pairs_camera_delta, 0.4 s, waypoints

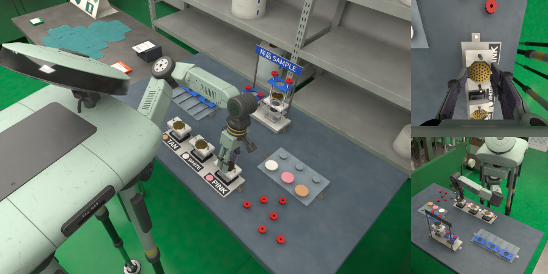R 82 90 1024, -12 75 65, -74 38 -56, 46. Base. Camera 899, 0 -68 -73

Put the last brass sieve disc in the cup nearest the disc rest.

position x=+0 y=+3 z=+3 grip=-4
